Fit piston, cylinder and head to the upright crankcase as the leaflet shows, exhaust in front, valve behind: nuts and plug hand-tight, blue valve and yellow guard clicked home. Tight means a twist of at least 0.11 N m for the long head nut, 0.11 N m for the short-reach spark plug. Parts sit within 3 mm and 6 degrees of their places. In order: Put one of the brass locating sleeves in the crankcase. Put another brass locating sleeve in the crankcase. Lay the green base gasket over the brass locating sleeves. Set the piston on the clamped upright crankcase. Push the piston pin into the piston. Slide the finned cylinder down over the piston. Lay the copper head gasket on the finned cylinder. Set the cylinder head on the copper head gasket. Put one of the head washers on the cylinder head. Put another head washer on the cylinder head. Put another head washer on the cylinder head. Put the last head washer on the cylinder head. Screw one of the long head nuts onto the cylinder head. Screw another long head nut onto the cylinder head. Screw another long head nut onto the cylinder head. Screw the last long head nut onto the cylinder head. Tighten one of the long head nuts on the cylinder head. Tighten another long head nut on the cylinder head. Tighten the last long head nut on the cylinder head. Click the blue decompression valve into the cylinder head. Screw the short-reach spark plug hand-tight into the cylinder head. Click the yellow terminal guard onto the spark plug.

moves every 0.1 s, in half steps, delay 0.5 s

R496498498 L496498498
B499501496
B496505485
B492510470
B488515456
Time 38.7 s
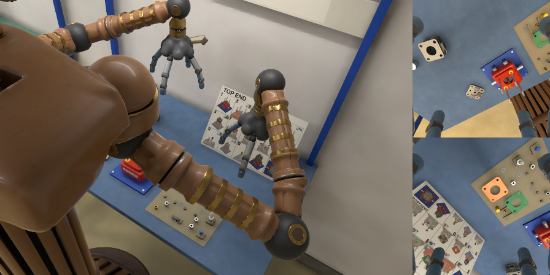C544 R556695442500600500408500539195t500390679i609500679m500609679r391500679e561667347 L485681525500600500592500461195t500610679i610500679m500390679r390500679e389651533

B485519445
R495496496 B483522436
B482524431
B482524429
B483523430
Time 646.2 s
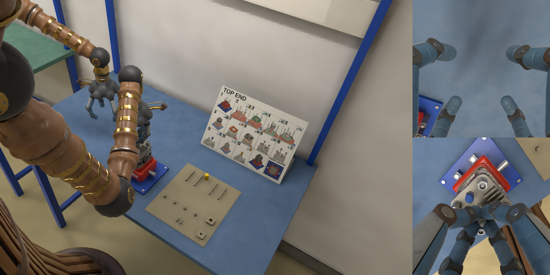C544 R450723477501600500450500414006t500488679i513499679m500514678r488500678e454679376 L406747542500600500437500577101t500560679i561500679m500440679r440500679e318619544

R499500496501556502500
R499500496500580500500
R499500496500596500500i488502494m499490495r511500495
R498500494500602500500
R498500494500602500500
R498502494500600500500
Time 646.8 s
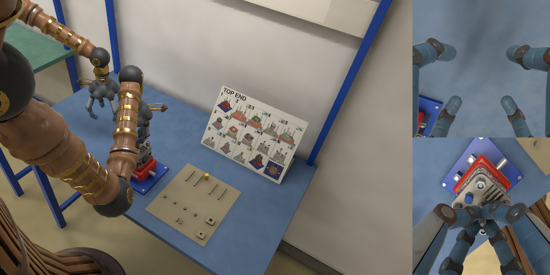C544 R450724477500600500438500421006t500488679i513499679m501514678r488500678e453680376 L406747542500600500437500577101t500560679i561500679m500440679r440500679e318619544

R498502494500598500500
R496500495500598500500
R496502495500600500500
R496502495500600500500
R496500495501600502500
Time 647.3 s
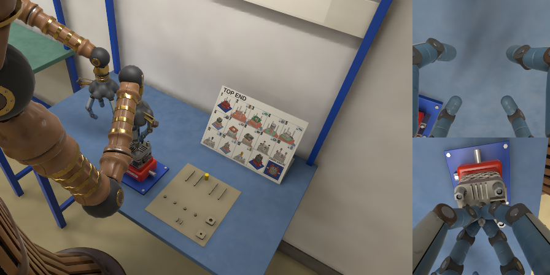C544 R451724477500600500400500500006t500488679i513499679m500514679r488500679e446681376 L406747542500600500437500577101t500560679i561500679m500440679r440500679e318619544

R498500497501598502500
R498500497498598501500
R496500495498596501500
R498500497500594500500
R498500497500594500500r512499493
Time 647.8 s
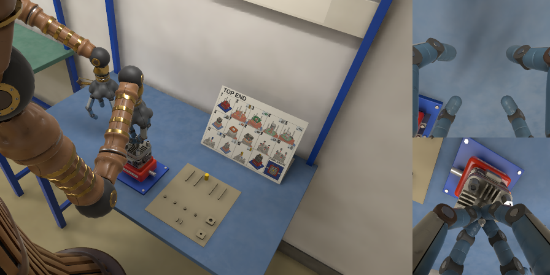C544 R451724477500600500442500581006t500488679i513499679m500514679r487500679e442682376 L406747542500600500437500577101t500560679i561500679m500440679r440500679e318619544

R498500497500594500500
R498500497500594500500
R498500497501594502500
R498500497503594500500
R498500497500594500500
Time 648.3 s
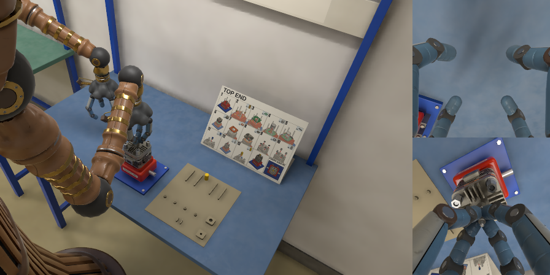C544 R450724477500600500521500598006t500488679i513500679m500514679r487500679e439682377 L406747542500600500437500577101t500560679i561500679m500440679r440500679e318619544

R498500497500594500500
R498500497500594500500
R498500497500594500500
R499500498500596500500
R499500496500596500500
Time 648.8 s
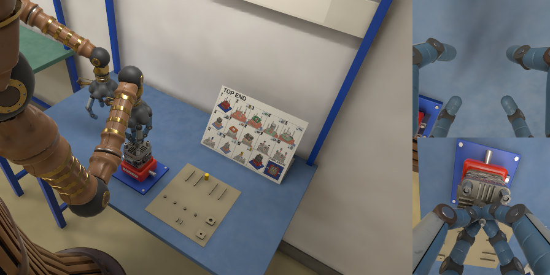C544 R450724477500600500593500536006t500489679i513500679m500514679r488500679e436683377 L406747542500600500437500577101t500560679i561500679m500440679r440500679e318619544

R499500496501588502500
R499500496500574500500
R499500496500554500500t500505497i492501495m499493496r508500496
R499500496500526500500t500501499i498500499m500498499r502500499
Rt500499500i501500500m500501500r499500500
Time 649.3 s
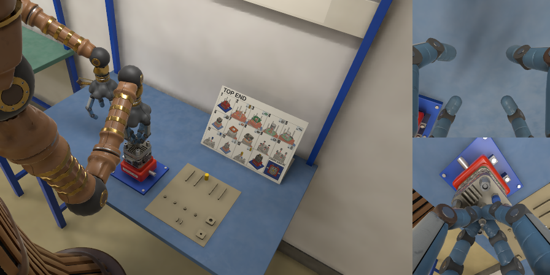C544 R450724477500600500585500448006t500489679i513500679m500514679r488500679e435683378 L406747542500600500437500577101t500560679i561500679m500440679r440500679e318619544

R499500496500500500500t500499500i501500500m500502500r498500500
Rt500498500i502501500m500502500r498500500
Rt500498500i502501500m500503500r497500500
Rt500494499i505501499m499505500r494500500
Rt500495500i505501499m499503500
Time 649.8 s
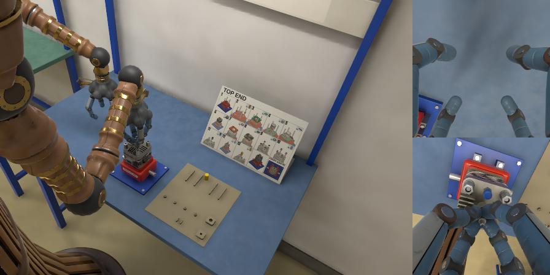C544 R450724477500600500550500413008t500488679i514499680m501515679r488500679e434683378 L406747542500600500437500577101t500560679i561500679m500440679r440500679e318619544

Rt500496500i503500499
Ri501500500
R499498498502488499500
R500498497502452499500
R502498496500420500500
R502498496500408500500
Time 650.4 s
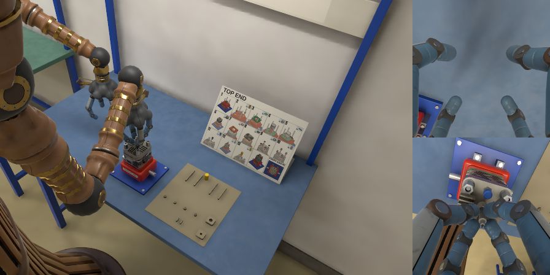C544 R450724477500600500550500413018t500482679i519500679m500520679r482500679e434683378 L406747542500600500437500577101t500560679i561500679m500440679r440500679e318619544

R499500496500406500500
R499500496500408500500e517498503
R499498498500408500500
R503498498500406500500
R500498497500406500500
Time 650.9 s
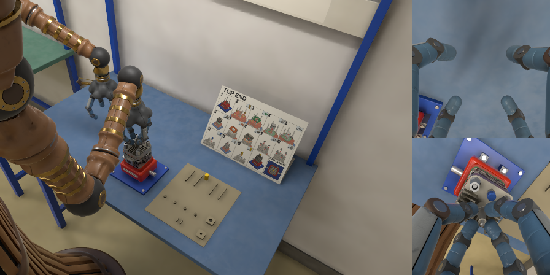C544 R450724477500600500576500435020t500480679i520500679m500520679r480500679e434683378 L406747542500600500437500577101t500560679i561500679m500440679r440500679e318619544

R498498497500406500500
R498498497500406500500
R500500497500404500500
R502500496500402500500
R499498496500402500500
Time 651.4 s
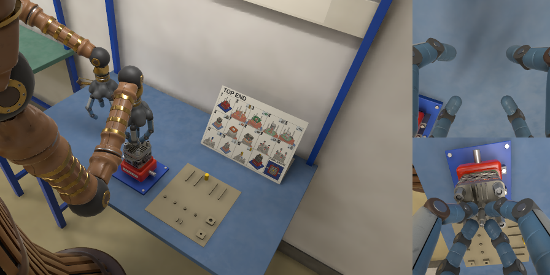C544 R450724477500600500598500518020t500480679i520500679m500520679r480500679e437683377 L406747542500600500437500577101t500560679i561500679m500440679r440500679e318619544

R499498496500402500500
R500498497500402500500
R499500498500402500500
R500500497500404500500
R499498496500404500500
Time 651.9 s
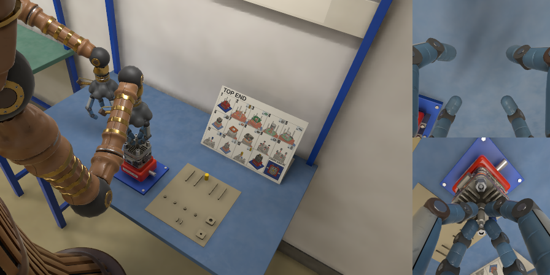C544 R450724477500600500545500589020t500480679i520500679m500520679r480500679e438682377 L406747542500600500437500577101t500560679i561500679m500440679r440500679e318619544

R499498496502402499500
R500498497502402499500
R500498497500402500500
R500498497500402500500e528494504
R499500496500402500500
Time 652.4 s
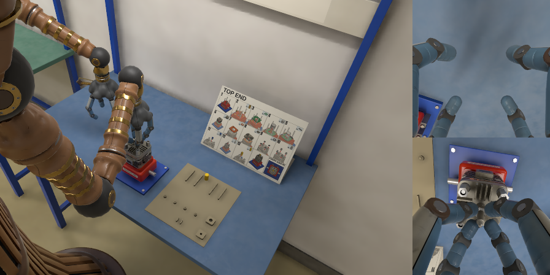C544 R450724477500600500455500589020t500480679i520500679m500520679r480500679e441682377 L406747542500600500437500577101t500560679i561500679m500440679r440500679e318619544

R499500496500404500500
R500498497500402500500
R500498497502400499500
R499498496500406500500
R499498496500416500500
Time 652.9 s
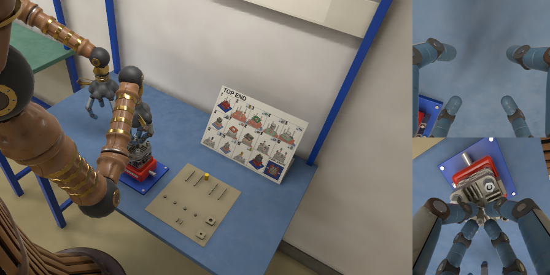C544 R450724477500600500401500516020t500480679i520500679m500520679r480500679e445682376 L406747542500600500437500577101t500560679i561500679m500440679r440500679e318619544

R500498497500440500500
R499498496500474500500
hold
hold
hold
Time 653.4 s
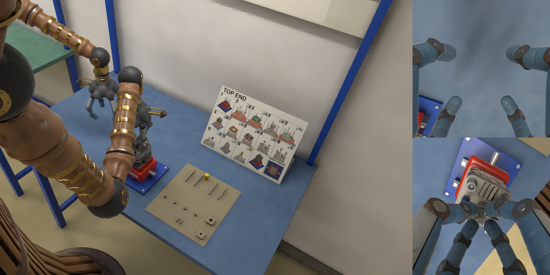C544 R450724477500600500429500430020t500480679i520500679m500520679r480500679e450680376 L406747542500600500437500577101t500560679i561500679m500440679r440500679e318619544

Rt500505500i495500500m500495500r505500500
R500500497
Rt500505500i495500500m500494500r506500500
Rt500505500i494500500m500494500r506500500
Rt500500499i495500500m500494500r506500500
Rm500494499r501500499
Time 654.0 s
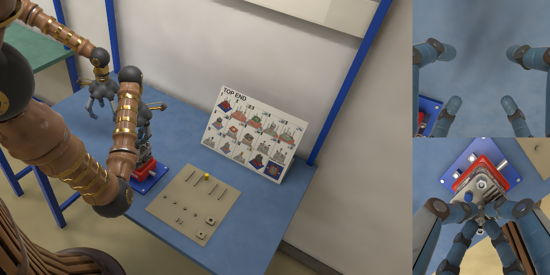C544 R450724477500600500450500413020t500480679i520500679m500520679r480500679e453680376 L406747542500600500437500577101t500560679i561500679m500440679r440500679e318619544

R499500496501514502500t500504498i495500497m500495497r505500497
R500500497501540502500t500509497i491500494m500491494r509500494
R500500497500568500500t500510496i489501493m500490493r512500493
R500500497500588500500m500489493r512499493
R499500496500598500500
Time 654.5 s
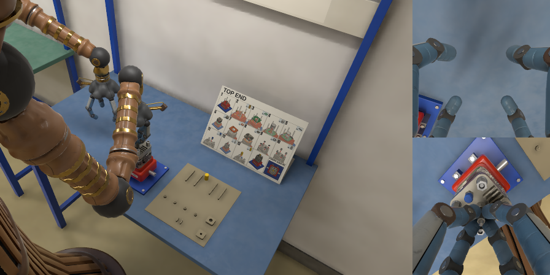C544 R450724477500600500450500414008t500485680i514500680m500513680r487500680e453680376 L406747542500600500437500577101t500560679i561500679m500440679r440500679e318619544

R499500496500600500500t500507496i490500494
R499500496500600500500
R499500496500598500500
R499500496500598500500
R499500496500598500500
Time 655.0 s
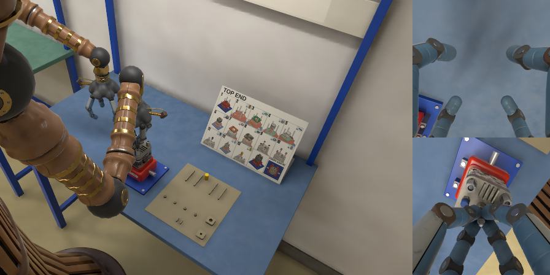C544 R450724477499600500416500446006t500487679i513500679m500513679r487501679e449681376 L406747542500600500437500577101t500560679i561500679m500440679r440500679e318619544

R498498497500598500500
R498498497500598500500
R499500496500598500500
R499498496500598500500
R499498496498598501500
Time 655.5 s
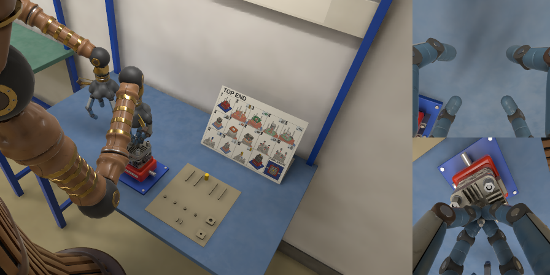C544 R450724477500600501407499537006t500487679i513500679m500513679r487501679e443682376 L406747542500600500437500577101t500560679i561500679m500440679r440500679e318619544

R498498497501596502500
R498498497501594502500
R499498496500594500500m499488493r511498494
R498498497500594500500
R498498497500594500500
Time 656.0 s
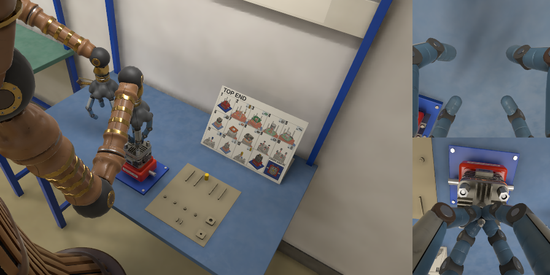C544 R450724477500600500476500597006t500487679i513500679m500513679r487501679e440682377 L406747542500600500437500577101t500560679i561500679m500440679r440500679e318619544

R499498496501594502500
R498498497501594502500
R498498497500594500500
R498498497500594500500
R498498497500594500500
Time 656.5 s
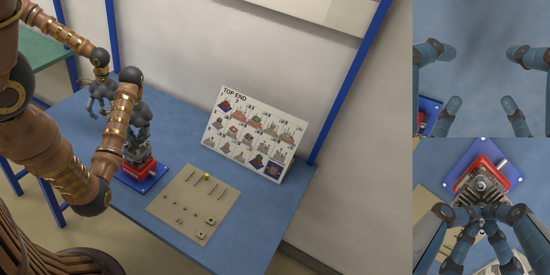C544 R450724477500600500562500578006t500487679i513500679m500513679r487501679e437683377 L406747542500600500437500577101t500560679i561500679m500440679r440500679e318619544

R498498497502594499500
R498498497502594499500
R498498497501594502500
R498498497501582502500
R498498497500564500500t500506497i490500495m498489494r510497495
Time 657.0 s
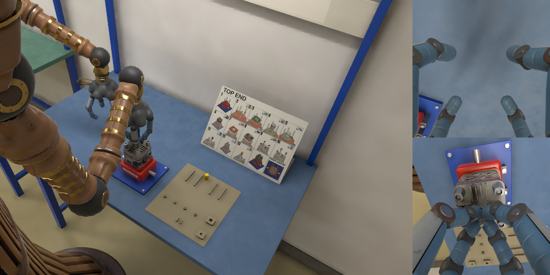C544 R450724477500600500600500499006t500487679i513500679m500513679r487501679e436683378 L406747542500600500437500577101t500560679i561500679m500440679r440500679e318619544

R499498498500538500500t500503499i496500498m499495498r504499498
R499498498500514500500t500500499i501500500m500501500r499500500
Rt500499500m500501500
Rt500498500i502500500m500502500r498500500
Rt500498500i502500500m500502500r498500500
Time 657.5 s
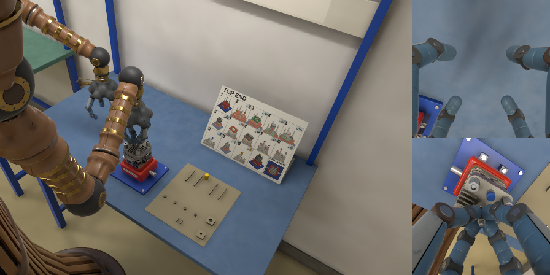C544 R450724477500600500564500423006t500487679i514500679m501513679r488501679e434683378 L406747542500600500437500577101t500560679i561500679m500440679r440500679e318619544

Rt500496500i504500500m500504500r496500500
R499498496t500496500i504500500m500505500r495500500
Rr496499500
Rm499502500
hold
